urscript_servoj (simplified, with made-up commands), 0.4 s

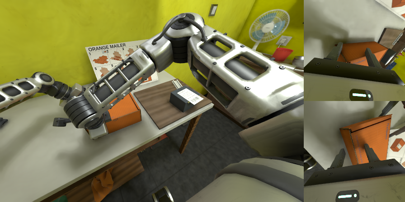R joints 104 4 -115 105 67 -69 17, 440 37 79, 50 1 -87, 87 2 50, 59. L joints 84 18 -99 45 128 -65 17, 601 67 63, 1 -58 -82, 2 -82 58, 70. Torso joints 345. Base. Head -26 42. Camera 115 -36 445, 67 -32 -67, -43 -90 0
right: servoj([1.8222, 0.0751, -2.0079, 1.8313, 1.1626, -1.2071, 0.3014])
right: rq_move(119)
left: servoj([1.4712, 0.3157, -1.7207, 0.7811, 2.2304, -1.1354, 0.2962])
left: rq_move(93)
set_torso([0.345])
set_base([0.000, 0.000, 0.0000])
set_head([-0.4482, 0.7330])

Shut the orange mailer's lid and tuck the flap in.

right: servoj([1.8442, 0.0851, -1.9920, 1.8483, 1.1820, -1.2186, 0.2913])
left: servoj([1.4716, 0.3166, -1.7211, 0.7865, 2.2291, -1.1327, 0.3000])
